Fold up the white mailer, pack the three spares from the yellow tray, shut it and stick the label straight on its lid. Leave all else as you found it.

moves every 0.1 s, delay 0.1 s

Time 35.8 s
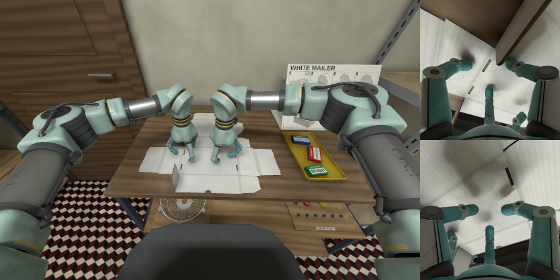C541 R512605355499600500548501412042t500473634i526515636m474515636e576535323 L474612363500600501552499585067t500540643i536478642m464478642e415552324 E501542

R544487537500500507500t500493499m498501497 Lt500502501
R544495543500500508500t500497498i504503499m496503499 Lt500502501
R543499545500500508500t500502498i500500499m500500499
R542503544500500508500t500507497i489493494m511493494
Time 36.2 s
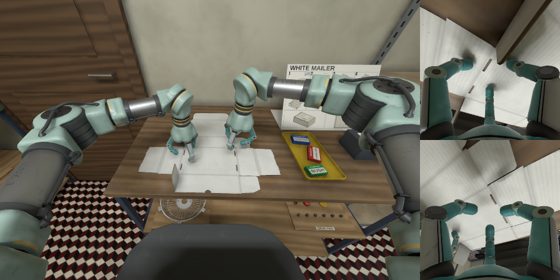C541 R526600367491600500548504412042t500469633i524514633m476514633e583537320 L474612363500600500552500585067t500541643i536479643m465479643e415552325 E501542

R536516537501500507500t500501500i500499500m500499500 Li499505502m499505503
R527527528501500506500t500501500i503501501m497502501
R516526516
R508516508i503502501 Lm498505502
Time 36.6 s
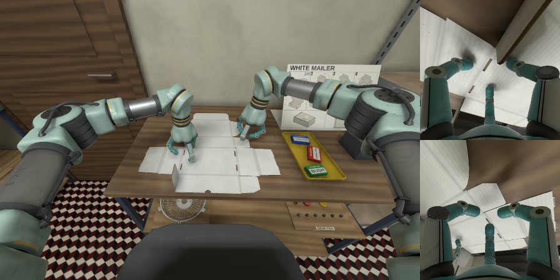C541 R537606379483598500547508412037t500472633i523513632m477513632e585543320 L474612363500600500552500586066t500541643i536479643m465479643e415552325 E501542

hold
hold
hold
hold
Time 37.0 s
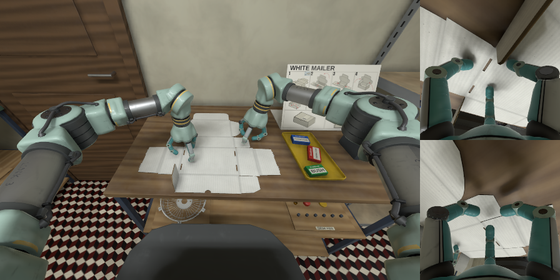C541 R538608380482598501547509412040t500472633i524514632m475514632e586544320 L474612363500600500552500586066t500541643i536479643m465479643e415552325 E501542

hold
R499500502
R499501503
Li499505502m497505502
R499501501
Lt500501500m497506502
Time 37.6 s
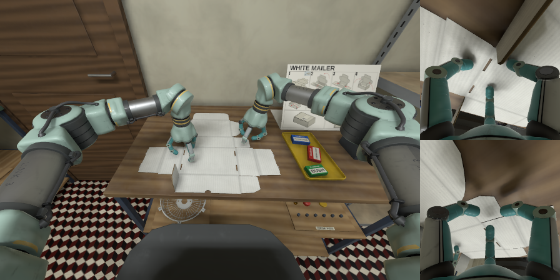C541 R538609380482598501547509412040t500472633i524514632m475514632e585544321 L473612363500600500552500585066t500541643i536479643m465479643e415552325 E501542

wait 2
R500512500
R500522500499500499500 Lt500500501
R498522500
R495513501 Lt500499501
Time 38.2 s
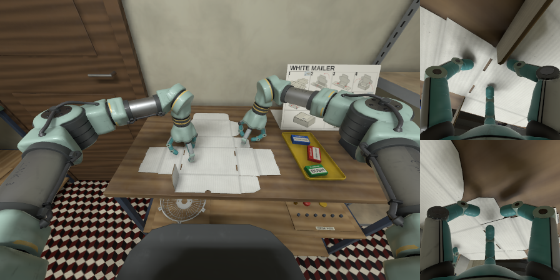C541 R538612380482598501547509412040t500472633i524514632m475514632e585546321 L474612363500600499552501585066t500542643i536479643m465479643e415552325 E501542

R490505501 Lt500499500
R486501501500501501500 Lm496506502
R488495500500501504500
R490489500500500509500
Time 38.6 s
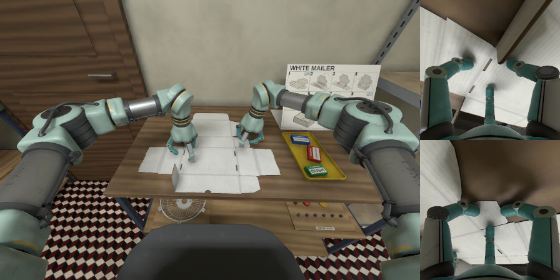C541 R535614381483599500547508412042t500472633i527515632m475514632e583548322 L473612363500600500552500585066t500541643i536479643m465479643e415552325 E501542

R493484500500499515500i495498500 L500518500
R494480500500499520500i492496499 Lt500498500i500505501
R494478500500500523500i489495497
R491477500501500524500i487493496
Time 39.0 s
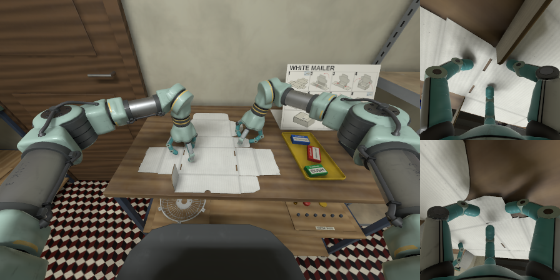C541 R534610380470596500545514412047t500472633i533519636m475514632e587549320 L473612363499600499552501585066t500541643i536479643m465479643e415552325 E501542

R488479500501500523500i485492494
R483480499500499520500i483491494 Li499506501
R478484499500499514500i482490493
R474490499i485491496 Lm495507502
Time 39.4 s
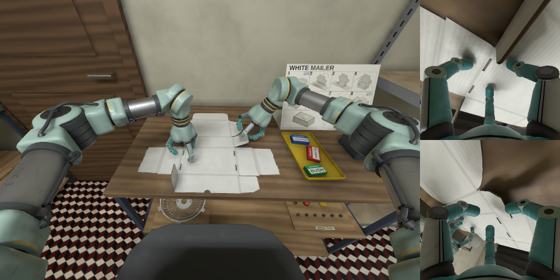C541 R531601381447585502539527412040t500472633i525514630m475514632e593552317 L473612363500600500552501586066t500540643i536479643m465479643e414552325 E501542

R470499500 Lm494506502
R467504500i500501504 Lt500498500
R464507501i505504506
R463508501i506504506
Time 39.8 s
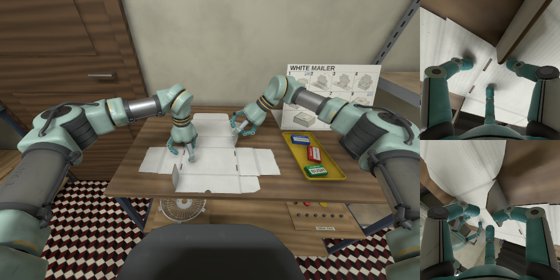C541 R522600381443582501539528412032t500472633i514508628m475514632e589553319 L474612363500600500552500585066t500541643i536479643m465480643e415552325 E501542

R465513501500500498500i507504505
R469519501500500496500i507504504
R476523501500500496500i506504502 Li499506502m494506502
R483523501500500496500i505503501
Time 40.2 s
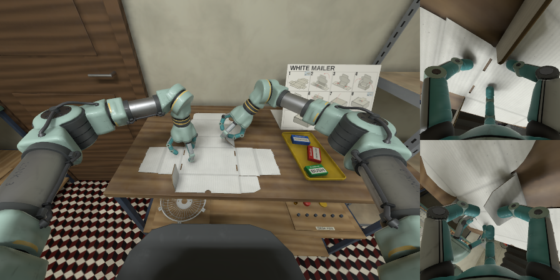C541 R511605381445584501540527412038t500472633i521512633m475514632e581555322 L474612363500600500552500585066t500541643i536479643m465480643e415552325 E501542

R490518501i505502501
R496511501 Li499506502
R498507500
R500503500i503501501
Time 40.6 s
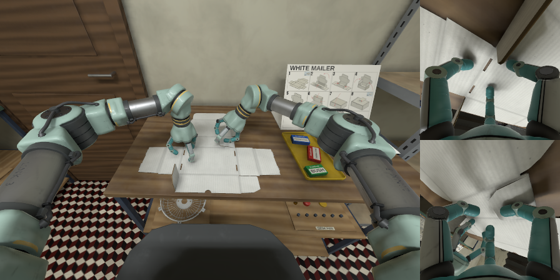C541 R508609381448585502540526412040t500472633i524514633m475514632e579556323 L473612363500600500552500585066t500541643i536480643m465480643e415552325 E501542

R506484500499500497500
R514463500499500493500 Lt500497500
R527448497500500488500i503501501
R536448490500500484500i500499500
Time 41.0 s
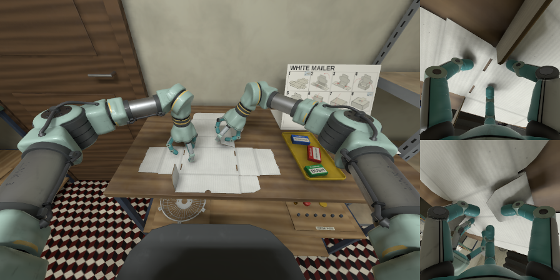C541 R511603381452588501542523412042t500472633i526515634m475514632e580548323 L474612363500600500552501585066t500540643i535479643m464480643e415552324 E501542

R537462474499500485500i498499499
R533478457499500487500
R528491444499500491500
R523497437499500493500 Lm494505503
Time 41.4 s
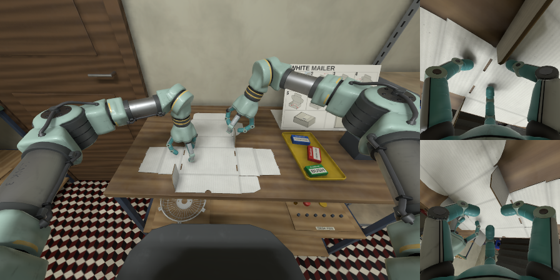C541 R523591372467594501545517412041t500472633i525514633m475514632e590537317 L474612363500600500552500585065t500540643i535479643m464480643e415552325 E501542

R521500434499500494500
R519501433499500495500 Li500506502
R519501433499500495500
R519503434499499495500 Lt500499500
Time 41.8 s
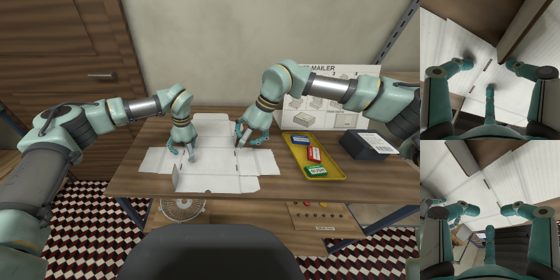C541 R530591350474596501545514412040t500472633i525514633m475514632e604535309 L473612363500600500552501585065t500540643i535479643m464480643e415552325 E501542

R517514440499499495500
R515528449499500494500
R510545467499500495500
R506554483499500496500
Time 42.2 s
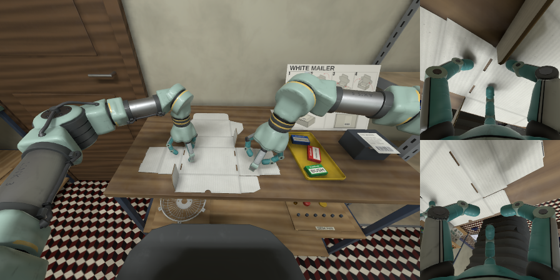C541 R536597331480598501546511412040t500472633i525514633m475514632e612538303 L473612363500600500552501585065t500540643i535480643m464480643e415552325 E501542

R502543494
R501525498
hold
R500502500500500499500
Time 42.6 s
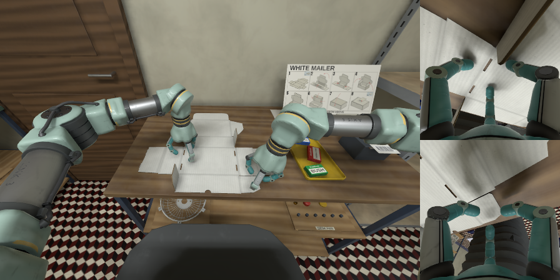C541 R537610328482598500547509412040t500472633i525514633m475514632e612544304 L473612363500600499552501585065t500540643i535480643m464480643e415552325 E501542

Li501505501
hold
hold
R499509502
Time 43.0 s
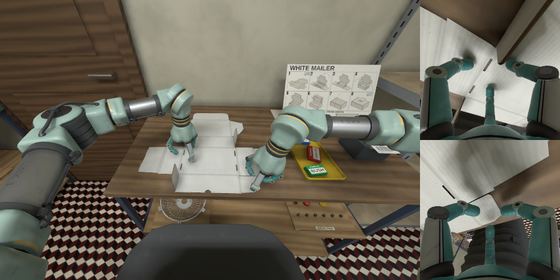C541 R537610328483599501547509412040t500472633i525514633m475514632e612544304 L473612363500600499552501585065t500540643i535480643m464480643e415552325 E501542

R499517502500499500500 Lm494504502
R498517502 Lt500500501i501505502
R495510502
R490504501
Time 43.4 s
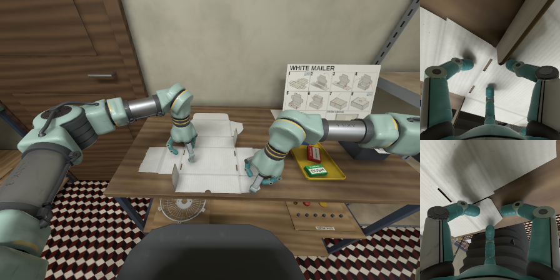C541 R536614328483599500547509412040t500472633i525514633m475514632e611546305 L473612363500600500552500586065t500540643i535479643m464479643e415552325 E501542

R485500501500500501500
R487495501500500504500
R491488501500500509500
R494484500500500515500i495497500 Lt500501500
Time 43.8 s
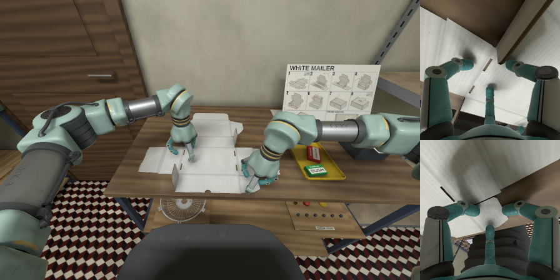C541 R533614328481598501547509412044t500472633i529517634m475514632e610547306 L473612363500600500552500586065t500539643i535479643m465479643e415552325 E501542

R495480500500500520500i493495498 Lm493505503
R495478500500499523500i490494497 Li501506502
R493477501500499524500i488492495
R489478502501499523500i485491495
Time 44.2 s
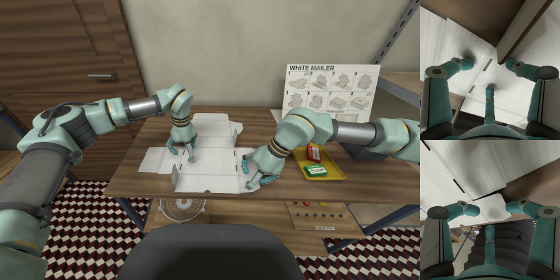C541 R532607328461592500544519412047t500472633i533519636m475514632e618551298 L473612363499600500552501586065t500540643i536480643m465479643e415552325 E501542

R485480502501500520500i483490494
R481484502i483489494
R476489501i486489496
R471497501500499504500i495494500 Lm491504502
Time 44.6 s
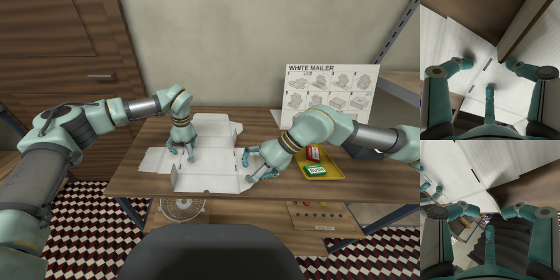C541 R528600329445583502539528412035t500472633i517512627m475514632e621553296 L473612363499600499552501585065t500540643i536480643m465480643e414552325 E501542

R468503501i501497503 Li500504501
R465507501i506500506
R463508501i506503505e473504525 Li500504502m491504503
R465512501500500498500i507504504e472502525 Li500504502e498517499
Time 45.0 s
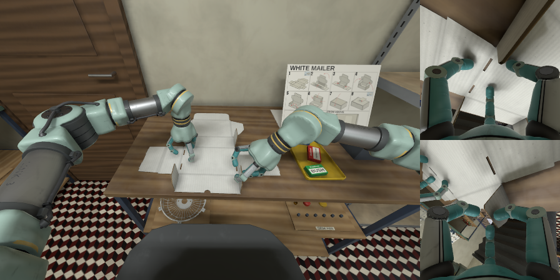C541 R518601329443582501539529413034t500472633i517508630m475514632e614555302 L473612363500600500552501585065t500540642i536480643m465480643e415552325 E501542

R469518501500500496500i507504503
R476522501500500496500i506504503
R483523501500500497500i505504502
R490518501500500498500i504504502 Li500503502m491504503
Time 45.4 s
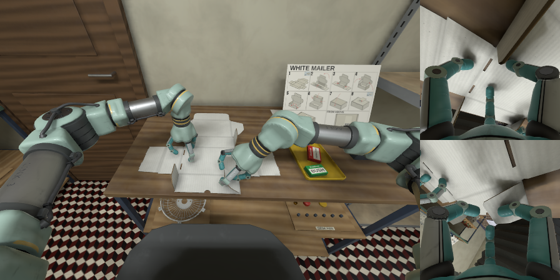C541 R508607329446584501541527413039t500472633i523512633m475514632e607557309 L473612363500600499552501585065t500540643i536480643m465480643e415553325 E501542

R495511500
R498506500i503503501
R499502500499500500500i503503501
R505484500499500497500 Lm490504503
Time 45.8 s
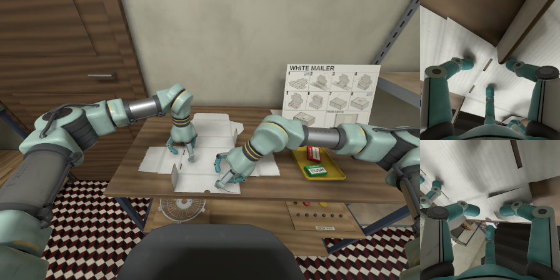C541 R507609329448585501541527413040t500472633i524513632m475514632e605557310 L473612363500600500552501585065t500540643i536480643m465480643e415553325 E501542

R514464500499501493500
R526449500500501488500 Lt500501501
R536449501499503485500i500501500 Lm490504503
R540461505497508486500i498499499
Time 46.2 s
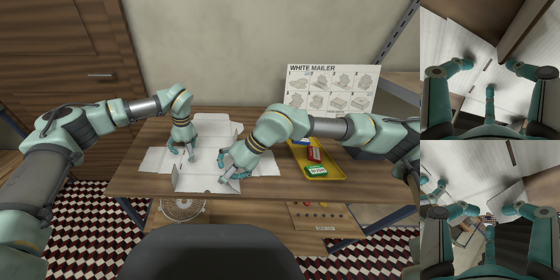C541 R511601329454589501542523412042t500472633i526516634m475514632e605549310 L473612363500600499552501585065t500540643i536480643m465480643e415553325 E501542

R540475510494514489500i498498499
R537488513493518493500
R534495515493520495500
R532498516493522496500 Li500503502
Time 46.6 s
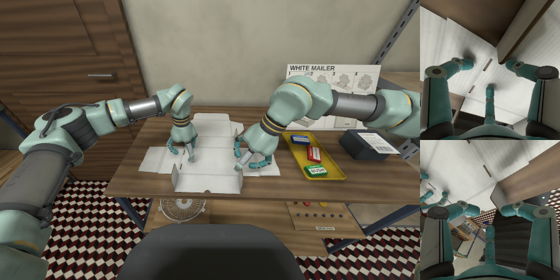C541 R526591332467594502530512406041t500472633i525514633m475514632e610538305 L473612363500600500552500585065t500540643i536480643m465480643e415553325 E501542

R530499516493522497500
R530500516494522497500
R530500516494522497500e511496489
R530500516494522497500
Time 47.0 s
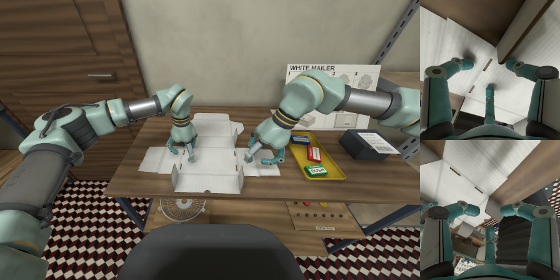C541 R536590337471596502506504400040t500472633i525514633m475514632e614538301 L473612363500600500552500585065t500540643i536480643m465480643e415553325 E501542

R529500516494522497500 Li500502502
R529500516493522497500
R529500516493522497500
R530500516493523497500 Lt500502500i500502502m489503503
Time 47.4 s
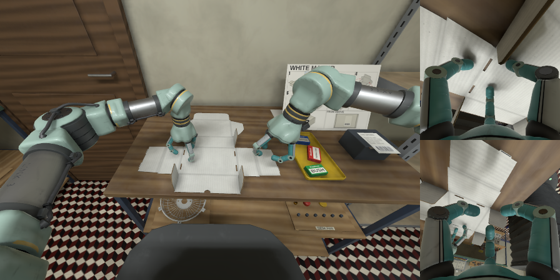C541 R546590342474597502481497402040t500472633i525514633m475514632e617537298 L473612363500600500552500585065t500540643i536480643m465479643e415553325 E501542

R530502516494522497500 Li500502502
R531510518494521496500 Li500502503
R531520521495519496500
R528536521496513495500
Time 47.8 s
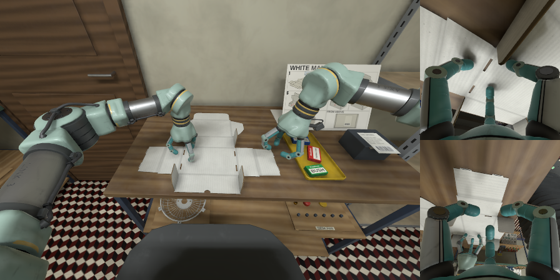C541 R556592347478598501457491410040t500472633i525514633m475514632e618538297 L473612363500600499552501585066t500540642i535480643m464479643e415553325 E501542

R524545520498507496500 Lt500501501
R515537514
R508522508500501498500
hold
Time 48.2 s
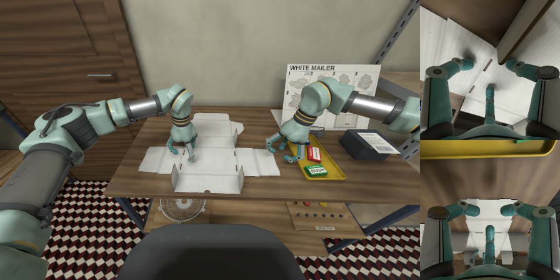C541 R563604353481598500449490415040t500472633i525514633m475514632e618542298 L473612363499600499552501585066t500540643i535480643m464479643e415553325 E501542

hold
hold
Li501502502
R499500500t500508500i492496500m507496501
R498502500t500512500i489494500m510494501
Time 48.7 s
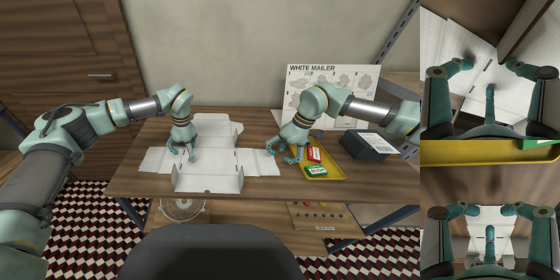C541 R564606353483598500448491415040t500473633i524514633m476514632e618543298 L473612363499600500552501585066t500540643i535480643m464479643e415553325 E501542

R498504499t500511500i490494500m510494500
R499506499t500500499i497498498m503498498
R499507499t500506495i489493492m511493492 Li502501502m490504503
R499507499500501500500t500501500i498499500m502499500
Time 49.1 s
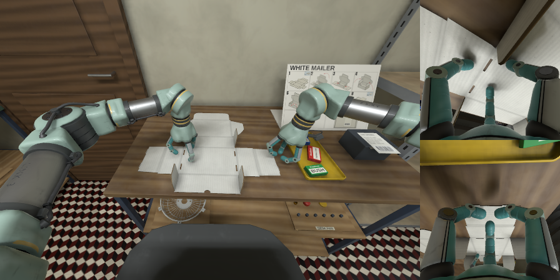C541 R564607353483598500449491415019t500482632i514508632m485509632e618544298 L473612363499600500552501585066t500540643i535480643m464479643e415553325 E501542

R499507499i500500502
R499506499t500502500i497498499m503498499
R499506499t500509494i487493490m513493490
R499506499t500500501i502501501m499501501
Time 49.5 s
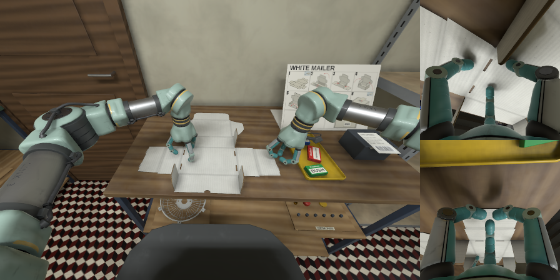C541 R564610352482598500448491415008t500486631i510505630m490506630e618545298 L473612363500600500552500585066t500540643i535480643m464479643e415553325 E501542

R499509500
R500513500
R500514500
R499512500
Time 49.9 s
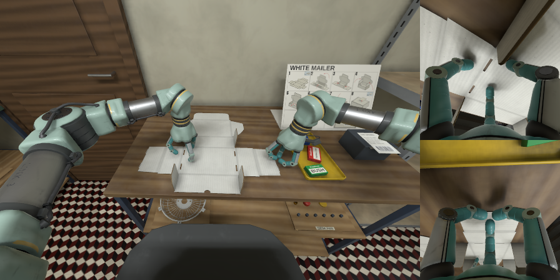C541 R564613352483598500448491415012t500485632i512507632m488507632e618547298 L473612363500600500552500585066t500540643i535480643m464479643e415553325 E501542

R497507501 Li503501502
R495503501
R493501500
R491501500500500500500
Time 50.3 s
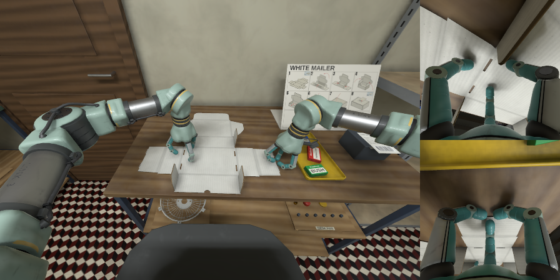C541 R563615352483598501448491415013t500486632i513507632m488507632e618548299 L473612363500600500552500585066t500540643i535480643m464479643e415553325 E501542

R491501500
R489501501i500501501 Lm490504504
R489499501 Lt500502500
R489496501500499502500
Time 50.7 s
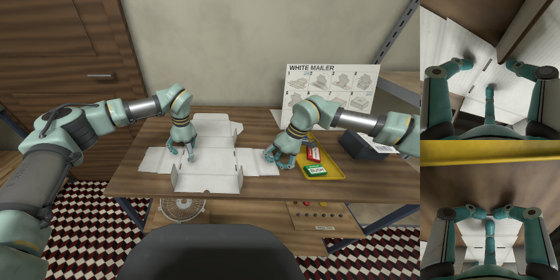C541 R562615352483599501447492416014t500484632i513507632m488507632e617548300 L473612363500600500552501585066t500540643i536479643m465479643e414553325 E501542

R489493501500499503500 Lm488505503
R489490501500499504500 Lt500501500
R488488501t500504499i498503500 Li500502502
R487487501500498504500 Li499503502m488503503
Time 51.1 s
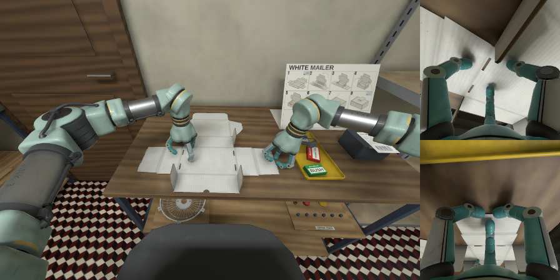C541 R561613352481598501446490416017t500481634i515506633m488507632e617548299 L473612363499600499552501585067t500541643i538478643m465480643e414553325 E501542

R486487501t500506498i497504500
R485487500501498504500t500507497
R484487500500498504500t500508497 Lt500500501i498503502m487503503
R483489500500498504500t500508497i496504500 Li498504502m487502503
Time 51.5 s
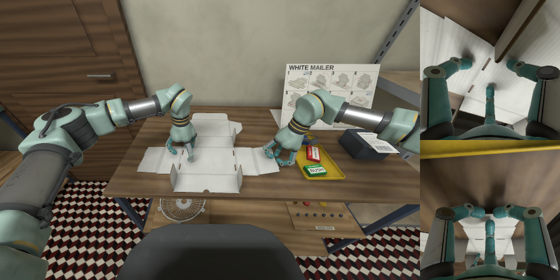C541 R560609353478597502446489416017t500481634i515506633m488507632e617546298 L472612363499600499552501585067t500541643i538478643m465480643e414553325 E501542

R483491500500498504500t500505497i496501498m501499499 Li497504502
R483493500500498504500t500505497i493498497m504497498 Lt500499500
R482494499499498504500t500507496i491496495m507496495 Li497504501
R483495499499498503500t500509496i488495494m510494493 Li497504501m487501503
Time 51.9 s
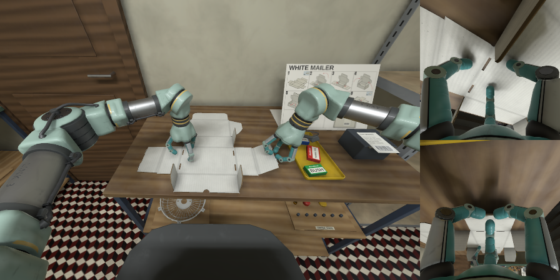C541 R557604353474596503447488416013t500483631i513506630m490506631e617545299 L472612363499600500552501585067t500541643i537479643m465481643e414553325 E501542

R486498499499498503500t500509497i489496495m508495494 Li497504501m487501503
Rt500505500i494498498m505498497
R498498500t500495505i507505506m493505505 Lm488500503
Ri507505505 Li498504502m489500503
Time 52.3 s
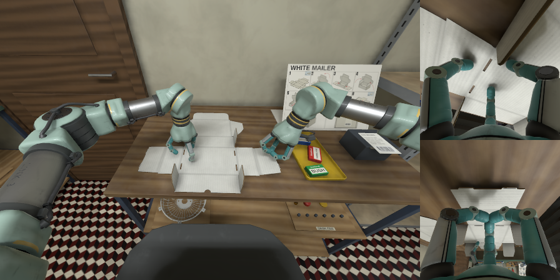C541 R554604352471596502449486415000t500490629i506503628m493503628e618546299 L473612363500600499552501585066t500540643i535479643m463481643e415553324 E501542

R500499500t500495503 Lm490499503
hold
Lm490499503
L500500500500500500500i498504501
